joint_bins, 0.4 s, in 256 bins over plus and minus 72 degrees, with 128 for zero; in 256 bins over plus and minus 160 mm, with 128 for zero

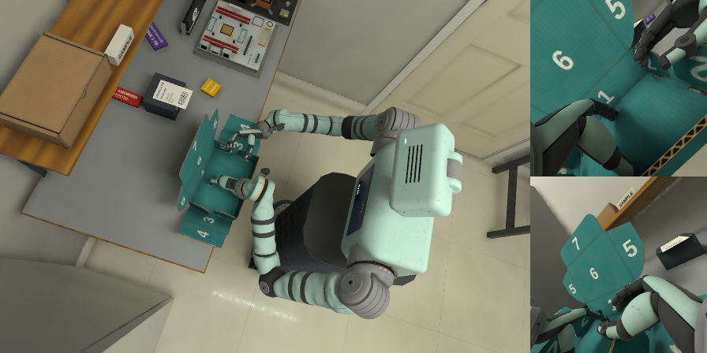R joints 11 25 -13 106 102 -38 28, 472 -89 894, 2 99 -11, 100 -2 7, 30, tips 17 14 105, 18 57 106, 5 56 105. L joints 38 13 -41 109 39 -114 92, 471 13 833, 4 -6 -100, -100 1 -4, 81, tips 13 10 102, 18 -89 104, 4 -90 105. Torso joints 227. Base. Camera 451 331 1961, -8 -33 -94, -94 -29 19

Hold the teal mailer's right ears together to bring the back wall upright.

128 127 129 127 130 127 125 0 130 149 121 127 114 123 128 120 125 128 128 128 128 128 128 128 229 128 128 128 128 128 128 128 128 128 128 128 128 128
